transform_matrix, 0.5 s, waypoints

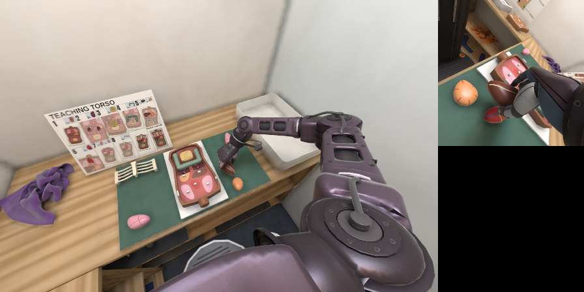R 415 -200 96, -1 0 -100, -18 98 0, 28, tips 13 11 105, 13 67 105, 5 37 56, -8 35 50, -18 34 45. Base. Camera 119 -33 675, 56 -24 -79, -40 -91 0
matrix: -0.984 -0.179 -0.007 0.415 -0.179 0.984 0.001 -0.200 0.006 0.002 -1.000 0.096; gripper: 0.028; thumb: 0.013 0.011 0.105; index: 0.013 0.067 0.105; middle: 0.005 0.037 0.056; ring: -0.008 0.035 0.050; little: -0.018 0.034 0.045
base: 0.000 0.000 0.000

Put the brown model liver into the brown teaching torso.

matrix: -0.936 0.352 -0.001 0.432 0.352 0.936 -0.004 -0.159 -0.001 -0.004 -1.000 0.103; gripper: 0.014; thumb: 0.013 0.018 0.103; index: 0.014 0.060 0.105; ring: -0.008 0.034 0.051
base: 0.000 0.000 -0.001
